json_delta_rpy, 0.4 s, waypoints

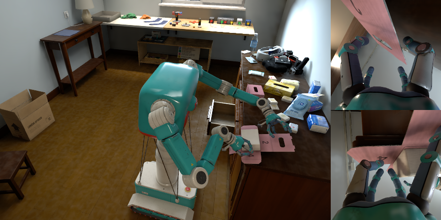R 494 -72 34, 81 15 -56, 30 72 63, 17, tips 0 -15 123, 100 0 105, 0 16 123, -17 0 123. L 665 80 80, 51 -79 -35, -6 37 -93, 94, tips 0 54 123, 54 0 123, 0 -54 123, -54 0 123. Base. Camera 299 -1032 924, -24 78 -58, 96 29 0

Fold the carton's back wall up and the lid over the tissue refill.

{"right": {"position": {"x": 0.2, "y": 0.0, "z": -0.2}, "rotation": {"roll": -0.1, "pitch": -0.1, "yaw": -0.1}, "grip": 0.13, "thumb": {"thumb_x": 0.0, "thumb_y": -0.1, "thumb_z": 0.6}, "index": {"index_x": 1.0, "index_y": 0.0, "index_z": -1.1}, "middle": {"middle_x": 0.0, "middle_y": -0.6, "middle_z": 0.4}, "ring": {"ring_x": 0.3, "ring_y": 0.0, "ring_z": -0.1}}, "left": {"position": {"x": -0.4, "y": -1.5, "z": 7.2}, "rotation": {"roll": 0.1, "pitch": 0.0, "yaw": 0.0}, "thumb": {"thumb_x": 0.0, "thumb_y": 0.1, "thumb_z": 0.0}, "index": {"index_x": 0.3, "index_y": 0.0, "index_z": 0.0}, "middle": {"middle_x": 0.0, "middle_y": -0.3, "middle_z": 0.0}, "ring": {"ring_x": -0.3, "ring_y": 0.0, "ring_z": 0.0}}}
